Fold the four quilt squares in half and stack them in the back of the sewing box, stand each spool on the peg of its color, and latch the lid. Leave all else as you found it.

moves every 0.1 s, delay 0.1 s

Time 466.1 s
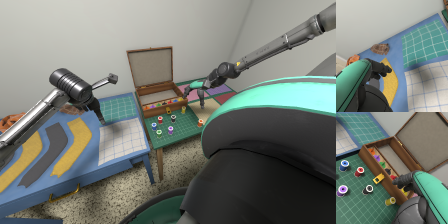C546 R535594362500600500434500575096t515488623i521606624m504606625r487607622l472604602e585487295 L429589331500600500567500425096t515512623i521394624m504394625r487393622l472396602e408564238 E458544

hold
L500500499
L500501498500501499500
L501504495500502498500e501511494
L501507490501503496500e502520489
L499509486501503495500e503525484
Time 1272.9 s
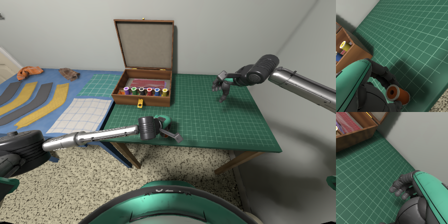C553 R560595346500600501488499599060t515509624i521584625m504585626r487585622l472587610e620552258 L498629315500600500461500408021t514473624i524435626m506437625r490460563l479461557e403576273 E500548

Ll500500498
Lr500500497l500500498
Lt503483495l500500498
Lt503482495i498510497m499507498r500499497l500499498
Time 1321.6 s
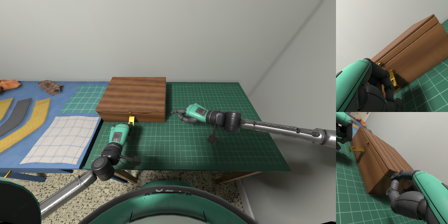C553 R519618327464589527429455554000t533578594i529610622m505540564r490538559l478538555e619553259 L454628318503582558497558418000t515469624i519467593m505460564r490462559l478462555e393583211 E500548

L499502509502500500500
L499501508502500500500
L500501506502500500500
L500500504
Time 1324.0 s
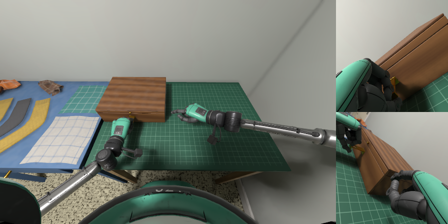C553 R519618327464589527429455554000t533578594i529610622m505540564r490538559l478538555e619553259 L453626325503579562497562421000t516468624i519467587m505460564r490462559l478462555e394586214 E500548

L500494498i500503494
L500495499
L500495499
L500494499
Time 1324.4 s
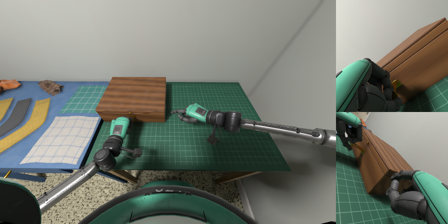C553 R520618327464589527429455554000t533578594i529610622m505540564r490538559l478538555e619553259 L453624324503579562497562421000t517467624i519467586m505460564r490462559l478462555e393584214 E500548

L500494499
L500494499t502493499
L500495499t501493499e501501497
L500495499t500493498e501501497
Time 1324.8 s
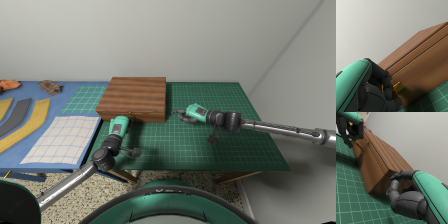C553 R519618327464589527429455554000t533578594i529610622m505540564r490538559l478538555e619553259 L453621324503579562497562421000t517467625i519466587m505460564r490462559l478462555e392584214 E500548

L501494500i500503494e499499500
L500493501e498498502
L500494500t502494499e498498501
L500495500t502494499e498499501
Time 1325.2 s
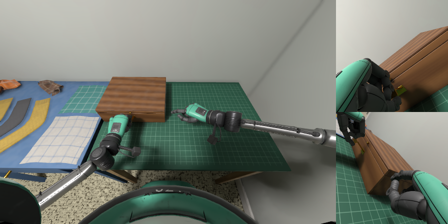C553 R520618327464589527429455554000t533578594i529610622m505540564r490538559l478538555e619553259 L453619324503579561497562421000t516466624i520466586m505460564r490462559l478462555e392583214 E500548

L500494501t502494499i499503494e498499502
L500494501e498498502
L500494501t502493499e499498502
L500495501e499499502
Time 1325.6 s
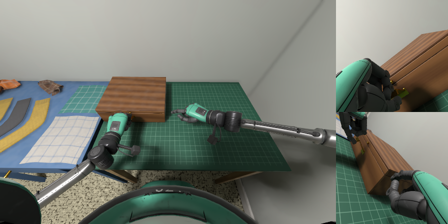C553 R520618327464589527429455554000t533578594i529610622m505540564r490538559l478538555e619553259 L453617324503579562497562421000t516466624i519466585m505460564r490462559l478462555e391583215 E500548

L500495501i500503494e499500502
L500496502t502493498e499499502
L500497501t501493498e499499502
L500498500t502493498i500502494e499500501
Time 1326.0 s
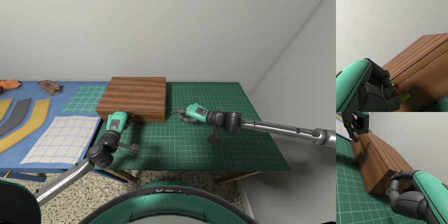C553 R520618327464589527429455554000t533578594i529610622m505540564r490538559l478538555e619553259 L453615325503579562497562421000t517465624i519466584m505460564r490462559l478462555e390582216 E500548

L500499500t502494499
Lt501494499
Lt500495499i500502494
Lt502495499
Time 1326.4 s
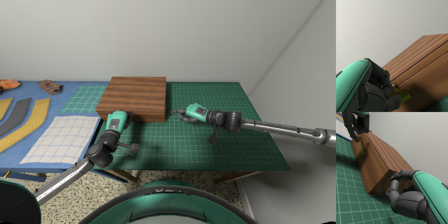C553 R519618327464589527429455554000t533578594i529610622m505540564r490538559l478538555e619553259 L453614325503579562497562421000t517463623i520465582m505460564r490462559l478462555e390582216 E500548

Lt502495499
Lt502495499i500502495
hold
L500499500t502495499i500501495
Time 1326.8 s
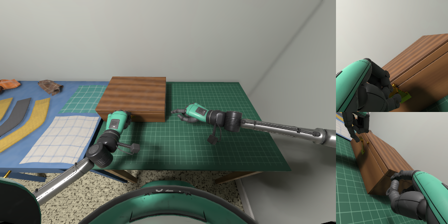C553 R520618327464589527429455554000t533578594i529610622m505540564r490538559l478538555e619553259 L453615325503579562497562421000t518462623i520465578m505460564r490462559l478462555e390582216 E500548

L500498501t502495499i500501495
L500497501t502495499
L500496501t501496499i500501496
L499496502t500496499i499501496
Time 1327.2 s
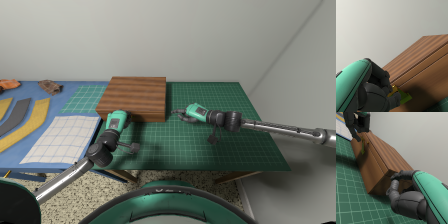C553 R519618327464589527429455554000t533578594i529610622m505540564r490538559l478538555e619553259 L453613325503579562497562421000t518459623i520465576m505460564r490462559l478462555e390582216 E500548

L499496503t499496499i499501496
L500496502i499501496
L500496502i500501496
L500496503i500501496
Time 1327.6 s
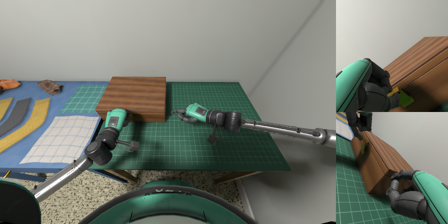C553 R519618327464589527429455554000t533578594i529610622m505540564r490538559l478538555e619553259 L453612326503579561497562421000t516459623i520464575m505460564r490462559l478462555e389582218 E500548

L500496503i500501495
L500497503
L500497503i499501495
L500497503i499501495
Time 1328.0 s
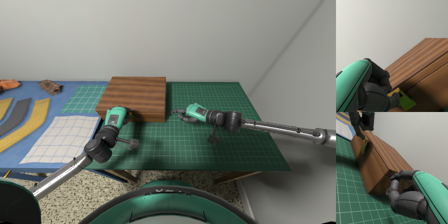C553 R519618327464589527429455554000t533578594i529610622m505540564r490538559l478538555e619553259 L453611328503579561497562421000t516458622i520463573m505460564r490462559l478462555e389582219 E500548

L500497503i500501496
L500497504t501498499i500500496
L500497504
L500498504i500500496
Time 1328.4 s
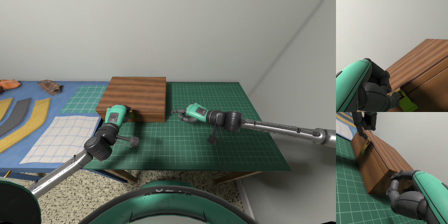C553 R519618327464589527429455554000t533578594i529610622m505540564r490538559l478538555e619553259 L453609329503579562497562421000t517457622i520462570m505460564r490462559l478462555e389582220 E500548

L500498504i500500497
L500498503i500499497
L499498502
L499499503t498498500i500499498
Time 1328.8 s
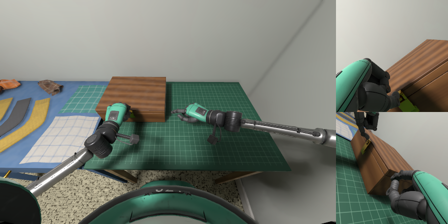C553 R519618327464589527429455554000t533578594i529610622m505540564r490538559l478538555e619553259 L453609331503579561497561421000t517457622i520461566m505460564r490462559l478462555e389582222 E500548

Li500499498
L500500500t498497499i500498498
Lt498497499
Lt498498499i500498499
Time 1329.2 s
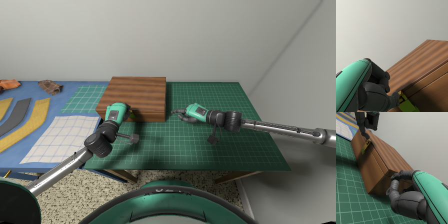C553 R519618327464589527429455554000t533578594i529610622m505540564r490538559l478538555e619553259 L453608331503579561497561421000t516457622i520459564m505460564r490462559l478462555e389582222 E500548

Lt498498499
Lt498498499
Lt498498499
Lt498497499
L500500499t498497499
L500500497t498497499
L500500494
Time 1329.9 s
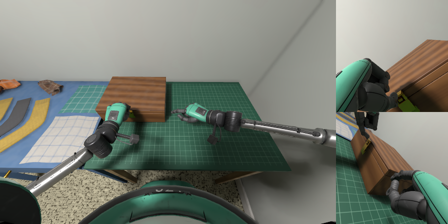C553 R519618327464589527429455554000t533578594i529610622m505540564r490538559l478538555e619553259 L453608330503579562497562421000t512455621i520458564m505460564r490462559l478462555e389582221 E500548

L500500492t503500500
L499499492499501500500t505501500
L497500491498502500500
L495499491497503500500t503501500
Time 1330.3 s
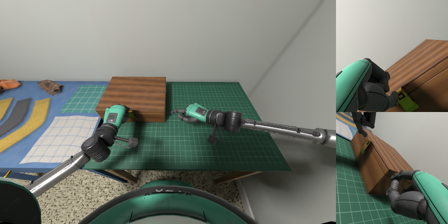C553 R519618327464589527429455554000t533578594i529610622m505540564r490538559l478538555e619553259 L452608327503580560495561421000t516455621i520458564m505460564r490462559l478462555e387579220 E500548

L494499492497503500500
L492499492497503501500
L491498492497503501500
L491498493497502500500
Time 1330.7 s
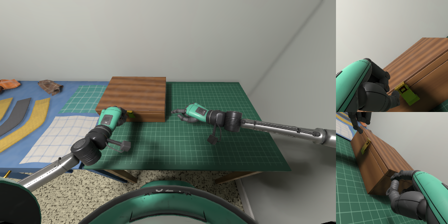C553 R519618327464589527429455554000t533578594i529610622m505540564r490538559l478538555e619553259 L449608323506582557491557418000t518456621i520458564m505460564r490462559l478462555e380569219 E500548

L492499495498502500500
L493499497499502500500
L495499498499501500500
L497499499
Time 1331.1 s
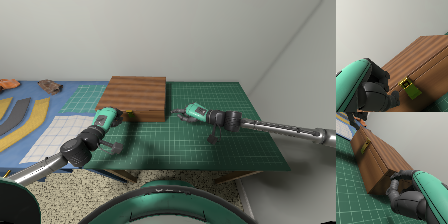C553 R520618327464589527429455554000t533578594i529610622m505540564r490538559l478538555e619553259 L446608321507583555489555417000t518456621i520458564m505460564r490462559l478462555e377563219 E500548

hold
hold
hold
B492500500
B477500500
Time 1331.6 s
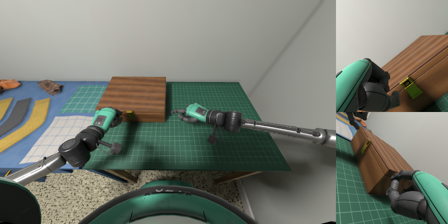C553 R519618327464590527429455554000t533578594i529610622m505540564r490538559l478538555e619553257 L446608321507584554489555417000t518456621i520458564m505460564r490462559l478462555e377561218 E500548

B463500500
B453500500
L500497494 B450500501
B454500501
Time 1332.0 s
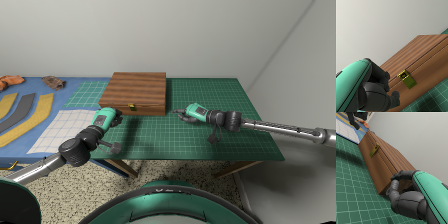C553 R519618327464589527429455554000t533578594i529610622m505540564r490538559l478538555e619553256 L446608321507584554489555417000t518456621i520458564m505460564r490462559l478462555e377561217 E500548

B464500500
B479500500
hold
hold
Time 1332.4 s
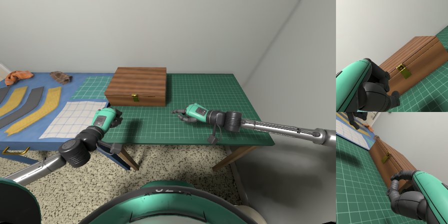C553 R520618327464589527429455554000t533578594i529610622m505540564r490538559l478538555e619553260 L446607322507583555490555417000t518456621i520458564m505460564r490462559l478462555e377562221 E500548

hold
hold
hold
hold
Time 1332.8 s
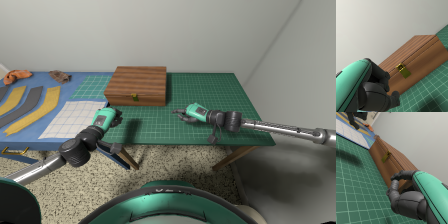C553 R520618327464590527429455554000t533578594i529610622m505540564r490538559l478538555e619553258 L446608321507584554489555417000t518456621i520458564m505460564r490462559l478462555e377561219 E500548

hold
hold
hold
hold
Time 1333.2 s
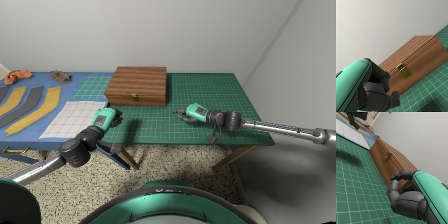C553 R519618327464590527429455554000t533578594i529610622m505540564r490538559l478538555e619553258 L446608321507584554489555417000t518456621i520458564m505460564r490462559l478462555e377561219 E500548

Lt500501501i500503504
Lt499510503i500506525m500502511r500502504l500501501
Lt498528505i501488552m500489540r500504524l502504514
Lt497543503i502449557m499458557r498475557l500495540
